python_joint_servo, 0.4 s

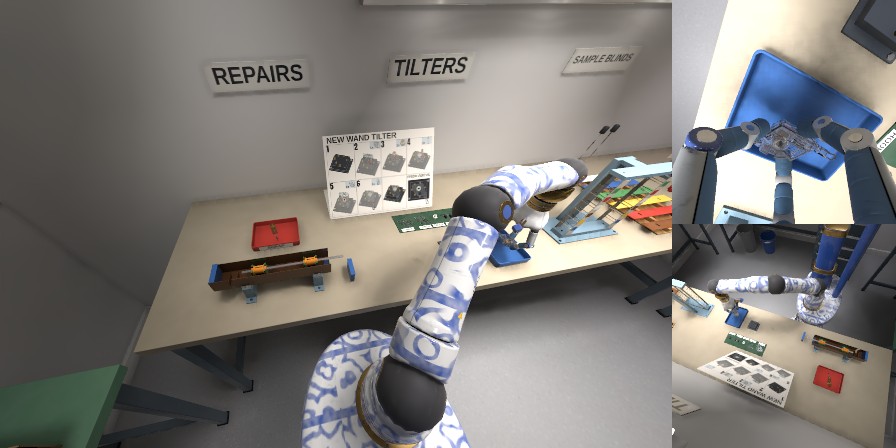R joints 37 54 -48 58 37 82 -74, 367 -504 905, 0 0 -100, 100 -5 0, 32, tips 0 -24 146, 20 11 146, -21 12 146. Torso joints 434. Base. Head -11 46. Camera 19 135 1460, 68 -14 -72, -20 -98 0
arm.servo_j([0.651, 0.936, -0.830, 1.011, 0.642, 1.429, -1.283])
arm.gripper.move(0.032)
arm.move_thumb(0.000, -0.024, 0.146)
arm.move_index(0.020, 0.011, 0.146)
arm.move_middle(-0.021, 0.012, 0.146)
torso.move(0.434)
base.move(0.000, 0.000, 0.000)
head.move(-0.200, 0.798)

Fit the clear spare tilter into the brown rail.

arm.servo_j([0.541, 0.807, -0.859, 1.155, 0.604, 1.382, -1.269])
arm.gripper.move(0.017)
arm.move_thumb(0.000, -0.016, 0.142)
arm.move_index(0.008, 0.007, 0.141)
arm.move_middle(-0.008, 0.005, 0.140)
